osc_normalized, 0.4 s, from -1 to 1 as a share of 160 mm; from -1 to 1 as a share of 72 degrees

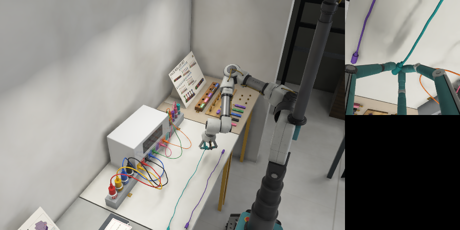R 450 -61 931, 23 -31 -92, 97 5 22, 6, tips 0 -21 198, 4 1 199, -3 0 199. Base. Camera -20 1346 2341, 35 -71 -62, -90 -44 0

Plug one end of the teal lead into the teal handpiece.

[0.261, -0.347, 0.203, 0.167, -0.084, -0.122, 0.67, 0.000, 0.000, 0.000, 0.000, 0.000, 0.000, 0.000, 0.000, 0.000, 0.000, 0.000, 0.000]
